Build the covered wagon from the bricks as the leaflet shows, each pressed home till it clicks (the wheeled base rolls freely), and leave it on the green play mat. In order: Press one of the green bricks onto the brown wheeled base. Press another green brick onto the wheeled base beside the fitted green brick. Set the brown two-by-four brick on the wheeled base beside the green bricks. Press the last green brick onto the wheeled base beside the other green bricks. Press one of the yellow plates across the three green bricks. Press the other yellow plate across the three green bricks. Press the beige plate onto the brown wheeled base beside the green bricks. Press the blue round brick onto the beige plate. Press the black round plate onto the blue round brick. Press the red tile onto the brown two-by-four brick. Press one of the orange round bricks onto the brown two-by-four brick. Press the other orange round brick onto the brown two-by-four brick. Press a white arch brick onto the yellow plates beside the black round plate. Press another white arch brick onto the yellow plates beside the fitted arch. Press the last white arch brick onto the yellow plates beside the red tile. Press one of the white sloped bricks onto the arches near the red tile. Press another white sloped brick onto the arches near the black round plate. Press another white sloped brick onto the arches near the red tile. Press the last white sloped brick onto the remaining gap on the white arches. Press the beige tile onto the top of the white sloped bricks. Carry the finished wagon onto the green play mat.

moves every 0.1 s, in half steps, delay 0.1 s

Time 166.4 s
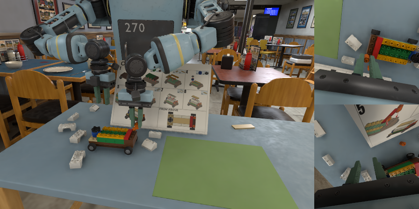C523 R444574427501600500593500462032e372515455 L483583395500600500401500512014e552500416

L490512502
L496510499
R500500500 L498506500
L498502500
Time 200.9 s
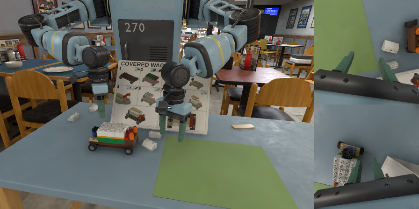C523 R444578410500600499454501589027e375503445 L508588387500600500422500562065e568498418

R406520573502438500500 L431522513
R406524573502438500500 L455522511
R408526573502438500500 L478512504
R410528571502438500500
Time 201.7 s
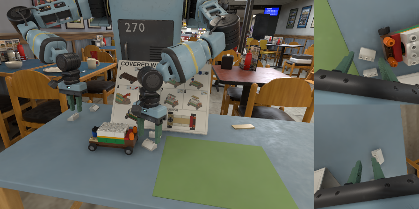C523 R407588438500600500403500524027e350494474 L495592389500600500422500562065e558502417

R482510514500486500500 L500500500
R494504503
hold
hold
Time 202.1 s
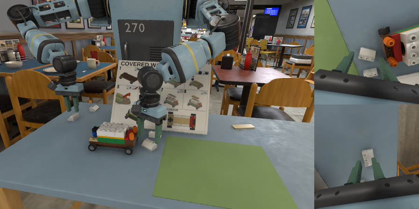C523 R404590441500600500401500515027e349494476 L495592389500600500422500562065e559502417

R500500500 L500518502500502500500
L498534502500504500500
L498536502
L500526498
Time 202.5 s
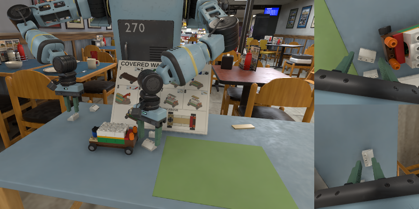C523 R404590441500600500401500515027e349494476 L495596390500600500423500563065e557505418

L502518500
L500512500
hold
hold
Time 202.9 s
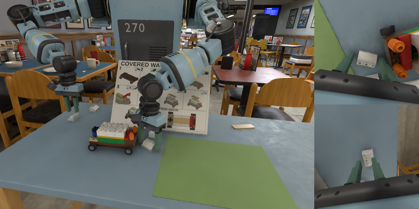C523 R404590441500600500401500515027e349494476 L495600390500600500423500563065e556506419

hold
L500500500500500500470
hold
hold
hold
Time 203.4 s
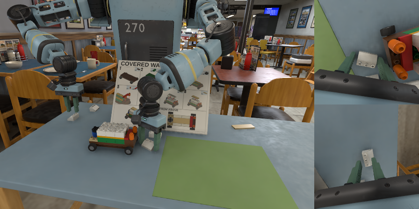C523 R404590441500600500401500515027e349494476 L495600390500600500423500563051e556506419

hold
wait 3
L500488500
L500474500
L500460500
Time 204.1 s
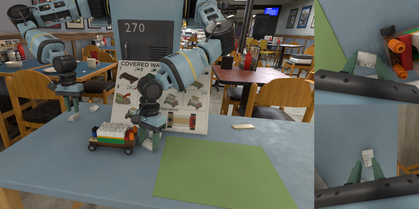C523 R404590441500600500401500515027e349494476 L495599390500600500423500563046e556506419

L500456500
L500450500
L500448500
L500444500
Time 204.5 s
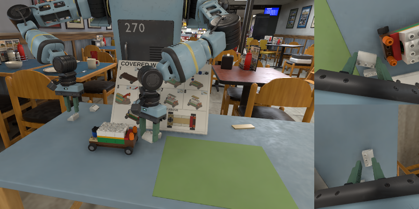C523 R404590441500600500401500515027e349494476 L495590390500600500423500563046e559501417

L500444500500496500500
L494462501502474500500
L489484504502446500500
L482494503500422500500
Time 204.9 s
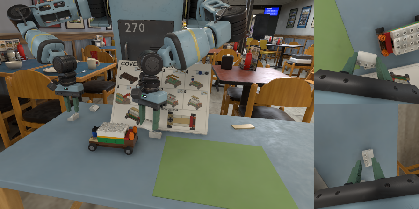C523 R404590441500600500401500515027e349494476 L495579390500600500418500557046e562495416

L478494504500406500500
L476496505500400500500
L476496505500398500500
L478496504498396500500
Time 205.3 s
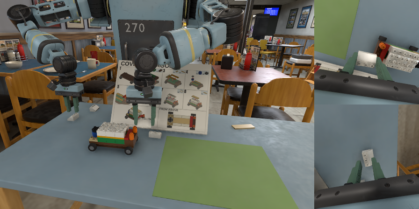C523 R404590441500600500401500515027e349494476 L490578391500600500401501487046e558497416

L476496505498396502500e484506501
L477498507500398502500
L476500505500398502500
L476500505500396500500
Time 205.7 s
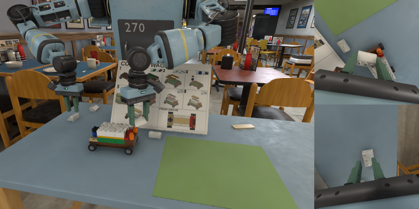C523 R404590441500600500401500515027e349493476 L486577392500600500430500429046e555499416

L476498503500396500500
L476500505500398500500
L476502505498398500500
L476500505498398500500
